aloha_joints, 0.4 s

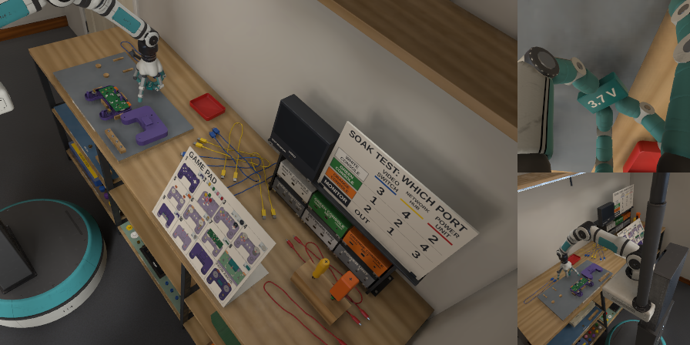R joints -5 71 66 0 42 47, 709 57 849, 0 0 -100, 75 -67 0, 26, tips 0 -21 132, 89 -29 145, 11 17 133, -11 17 132, -92 -30 144. Torso joints 829. Base. Camera 40 -1109 1983, 51 37 -78, 73 -66 17
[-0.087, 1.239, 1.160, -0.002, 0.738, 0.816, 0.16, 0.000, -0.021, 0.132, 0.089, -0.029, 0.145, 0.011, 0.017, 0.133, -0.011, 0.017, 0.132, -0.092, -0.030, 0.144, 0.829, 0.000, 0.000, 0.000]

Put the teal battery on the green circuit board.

[-0.090, 1.163, 1.254, 0.005, 0.727, 0.445, 0.07, 0.000, -0.016, 0.129, 0.089, -0.029, 0.145, 0.010, 0.011, 0.129, -0.010, 0.013, 0.129, -0.092, -0.030, 0.144, 0.829, 0.000, 0.000, 0.000]
